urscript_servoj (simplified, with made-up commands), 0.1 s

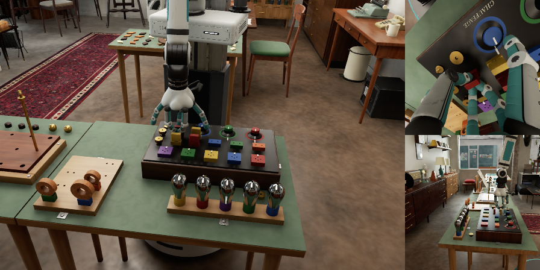R joints -16 41 127 -1 13 6, 428 104 103, -1 -1 -100, 98 19 -1, 7, tips 0 -13 145, 89 -29 145, 6 9 145, -6 9 145, -89 -29 145. Torso joints 812. Base. Camera 1265 424 633, -82 -23 -53, -29 96 3
servoj([-0.2783, 0.7089, 2.2174, -0.0252, 0.2261, 0.1086])
rq_move(243)
set_thumb([0.000, -0.013, 0.145])
set_index([0.089, -0.029, 0.145])
set_middle([0.006, 0.009, 0.145])
set_ring([-0.006, 0.009, 0.145])
set_little([-0.089, -0.029, 0.145])
set_torso([0.812])
set_base([0.000, 0.000, 0.0000])

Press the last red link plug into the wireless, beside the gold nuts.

servoj([-0.2766, 0.7376, 2.2060, -0.0270, 0.2101, 0.1088])
rq_move(228)
set_thumb([0.000, 0.015, 0.123])
set_index([0.090, -0.029, 0.145])
set_middle([-0.008, -0.014, 0.125])
set_ring([0.008, -0.016, 0.124])
set_little([-0.090, -0.029, 0.145])
